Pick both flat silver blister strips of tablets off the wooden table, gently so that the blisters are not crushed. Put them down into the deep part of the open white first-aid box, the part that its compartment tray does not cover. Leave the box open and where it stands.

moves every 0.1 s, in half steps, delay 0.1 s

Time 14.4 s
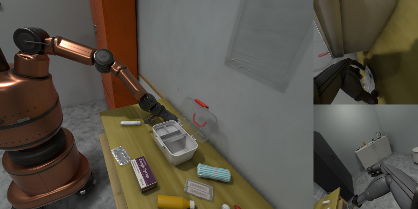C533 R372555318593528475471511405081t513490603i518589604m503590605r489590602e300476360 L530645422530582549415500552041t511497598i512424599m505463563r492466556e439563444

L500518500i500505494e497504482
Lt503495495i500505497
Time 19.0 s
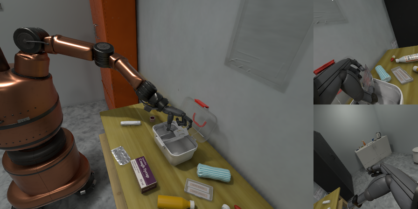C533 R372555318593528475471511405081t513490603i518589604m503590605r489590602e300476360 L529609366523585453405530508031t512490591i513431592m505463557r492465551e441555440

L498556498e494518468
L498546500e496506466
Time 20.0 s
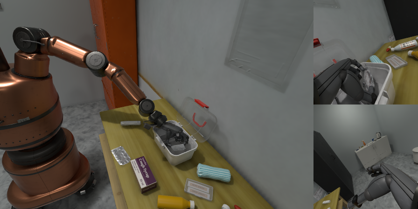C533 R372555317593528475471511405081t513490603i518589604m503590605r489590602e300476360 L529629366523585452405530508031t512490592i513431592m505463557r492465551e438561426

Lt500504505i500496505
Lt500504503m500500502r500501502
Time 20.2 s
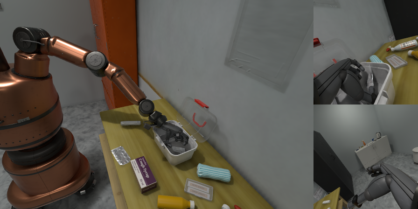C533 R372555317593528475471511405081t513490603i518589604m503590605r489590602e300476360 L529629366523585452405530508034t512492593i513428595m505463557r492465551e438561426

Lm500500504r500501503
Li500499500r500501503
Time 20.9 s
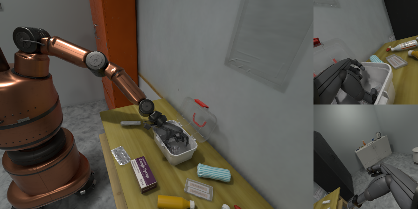C533 R372555317593528475471511405081t513490603i518589604m503590605r489590602e300476360 L529629366523585452405530508038t512495596i513426597m505463562r492466555e438561426

L498466500
L486458503500496500500e518448535
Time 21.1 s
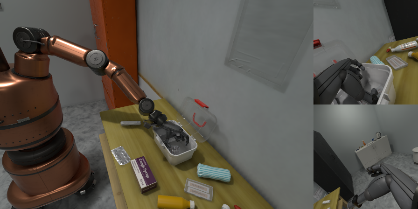C533 R372555317593528475471511405081t513490603i518589604m503590605r489590602e300476360 L529626366523585452405530508040t512496597i513424598m505463562r492466555e438559427

L468460504498494502500t500501501e517442551
L441472509498488506500e514448565
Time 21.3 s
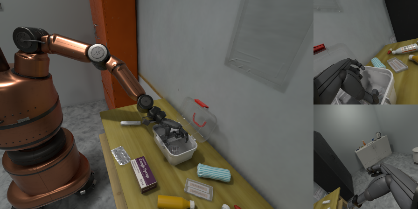C533 R372555317593528475471511405081t513490603i518589604m503590605r489590602e300476360 L527622366523585453405530506041t513497597i513424599m505463562r492466555e440554430

L417486512496482508500e508462571
L397498512495476512500
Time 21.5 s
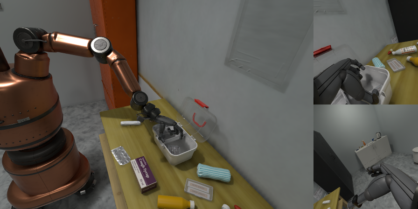C533 R372555318593528475471511405081t513490603i518589604m503590605r489590602e300476360 L517620368524585453404527498041t513497598i513424599m505463562r492466555e442546441

L387504512493470514500
L383512514493468514500
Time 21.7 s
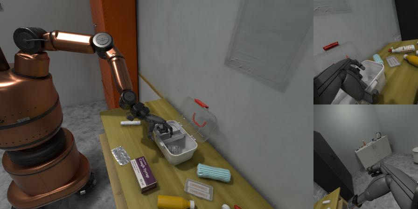C533 R372555318593528475471511405081t513490603i518589604m503590605r489590602e300476360 L508619369525585454403523490041t513497598i513424599m505463562r492466555e442544444

L383514514491466516500
L383516514491464516500
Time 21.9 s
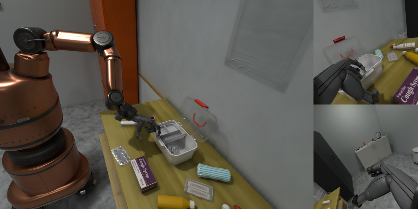C533 R372555317593528475471511405081t513490603i518589604m503590605r489590602e300476360 L492621371527585454405516474041t513497598i513424599m505463562r492466555e442543448

L385520514493464516500e500514496
L387522514493468516500
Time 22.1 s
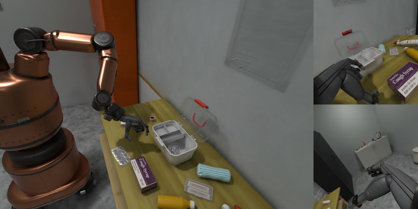C533 R372555318593528475471511405081t513490603i518589604m503590605r489590602e300477360 L480623373528585456409510461041t513497598i513424599m505463562r492466555e442545448

L393524512493472514500
L407526511495476510500
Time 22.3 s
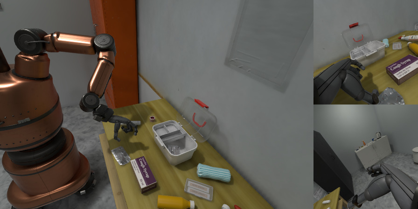C533 R372555317593528475471511405081t513490603i518589604m503590605r489590602e299477361 L469625374529585457413504451041t513497598i513424599m505463562r492466555e442548447

L427532508496482508500
L456540506498488506500
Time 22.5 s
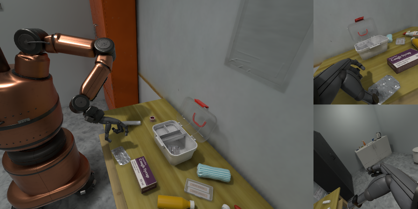C533 R372555318593528475471511405081t513490603i518589604m503590605r489590602e299477361 L462627375530586457416502446041t513497598i513424599m505463562r492466555e442550446

L478544503
L492528500500498500500
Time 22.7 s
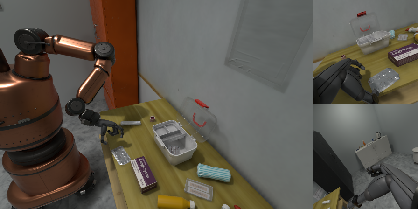C533 R372555317593528475471511405081t513490603i518589604m503590605r489590602e299477361 L458632376530586458418500443041t513497598i513424599m505463562r492466555e441555445

hold
L500500500
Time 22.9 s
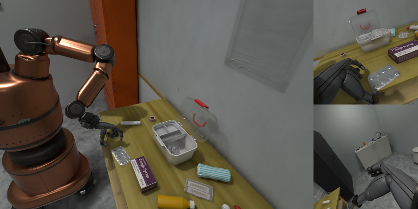C533 R372555317593528475471511405081t513490603i518589604m503590605r489590602e299477361 L457634376530586458418500442041t513497598i513424599m505463562r492466555e440558444

hold
L502502500
L514512493
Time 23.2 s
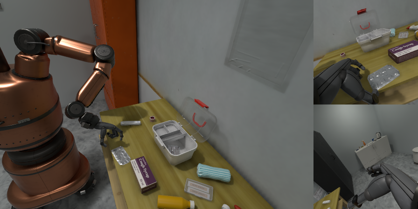C533 R372555317593528475471511405081t513490603i518589604m503590605r489590602e299477361 L457634376530586458418500442041t513497598i513424599m505463562r492466555e440558444

L523524487500498500500
L519530489
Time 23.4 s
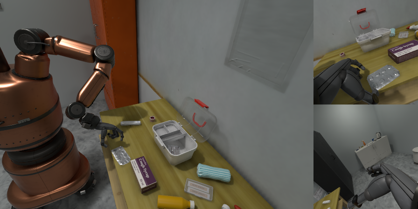C533 R372555318593528475471511405081t513490603i518589604m503590605r489590602e299477361 L460636375530586458418500442041t513497598i513424599m505463562r492466555e440560443

L508532494
L504528500e495510490
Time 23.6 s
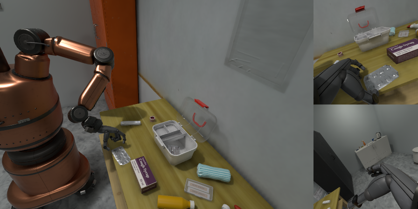C533 R372555317593528475471511405081t513490603i518589604m503590605r489590602e299477361 L461640374530586458419500442041t513497598i513424599m505463562r492466555e439562442

L502522500e497502488
L500518500e499500488
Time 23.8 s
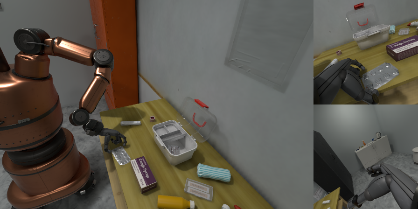C533 R372555318593528475471511405081t513490603i518589604m503590605r489590602e300476360 L462643374530586458419500442041t513497598i513424599m505463562r492466555e439562440

L498516500e500500492
hold
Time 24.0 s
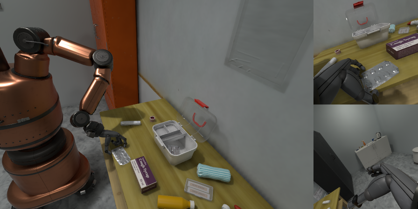C533 R372555317593528475471511405081t513490603i518589604m503590605r489590602e300476360 L461644374531586458419501442041t513497598i513424598m505463562r492466555e439562439

hold
L500506500
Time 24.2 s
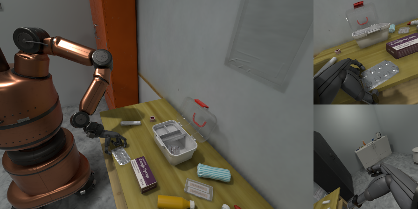C533 R372555318593528475471511405081t513490603i518589604m503590605r489590602e300476360 L461645374531585458419501442041t513497598i514424598m505463562r492466555e439562439

hold
Lt500497497i499505495
L500512500t500495494i499506494
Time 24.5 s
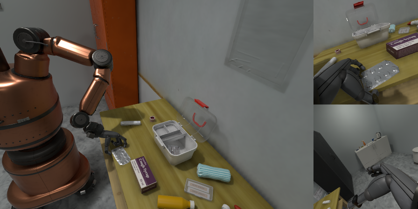C533 R372555318593528475471511405081t513490603i518589604m503590605r489590602e300476360 L461645374531585459419501442041t513497598i514424598m505463562r492466555e439562439

L500516500i499506494e498502492
Lt500496495i500506497e500498492
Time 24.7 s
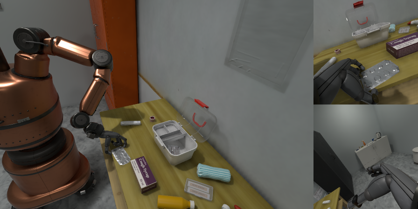C533 R372555318593528475471511405081t513490603i518589604m503590605r489590602e300476360 L462646374531585459419501442036t513494594i514427593m505463562r492466555e439562438

Lt500502502i500507499
Li500507500
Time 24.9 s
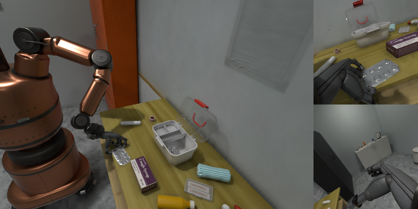C533 R372555318593528475471511405081t513490603i518589604m503590605r489590602e300476360 L462646374531585458419501442034t513493592i514429591m505463562r492466555e439562437

Lt499499500i499501500
L496498500t499492497i499502500m500500499r500500499
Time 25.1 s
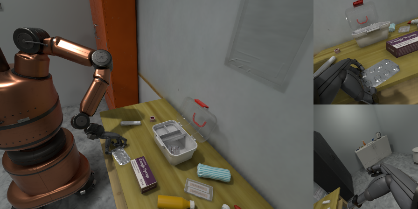C533 R372555318593528475471511405081t513490603i518589604m503590605r489590602e300477360 L462646374531586458419501442035t513495594i514432591m505463562r492466555e439562438

L496490500t499490496i499502500m500500497r500500497
L500480500t500493498i500504500
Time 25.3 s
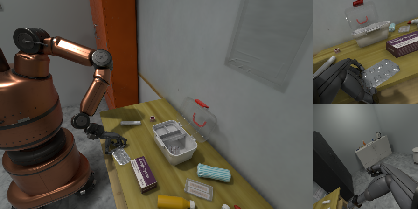C533 R372555317593528475471511405081t513490603i518589604m503590605r489590602e300477360 L461646374530586458419501442032t513492592i513431591m505463562r492466555e439561438

L500472500t500496499m500500497
L500466502m500500497r500500498
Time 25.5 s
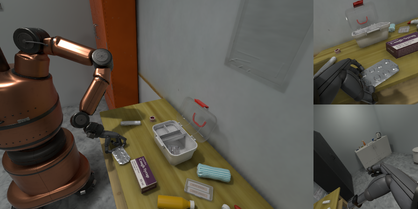C533 R372555317593528475471511405081t513490603i518589604m503590605r489590602e300477360 L461644373530586458419500442031t513490592i513429592m505463559r492466553e440560438

L500460502502502500500r500500498
L502450500508510498500m500500497r500500498
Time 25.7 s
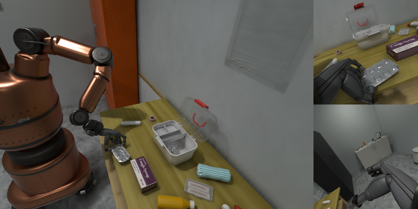C533 R372555317593528475471511405081t513490603i518589604m503590605r489590602e300477360 L461640374530586458419500442031t513490592i513430592m505463558r492466552e440557439

L508440498516518497500
L524430499524528495500m500500498r500499498e507440512
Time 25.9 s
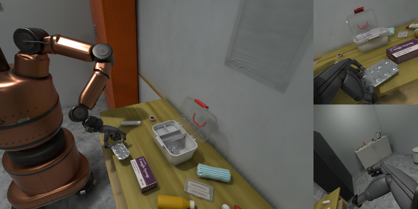C533 R372555317593528475471511405081t513490603i518589604m503590605r489590602e300477360 L462634374529587461416503446031t513490592i513430592m505463556r492466551e441551440

L538422502532538494500e504444528
L552426507536544492500e504444536
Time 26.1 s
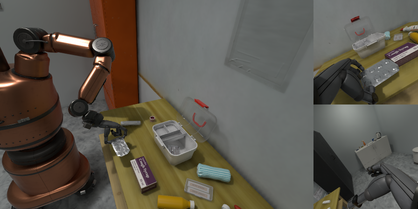C533 R372555317593528475471511405081t513490603i518589604m503590605r489590602e300476360 L464628374527590465412508453031t513490592i513430592m505463555r492466550e442547441

L562434507539546490500e500452536
L566444504541548490500e498458528
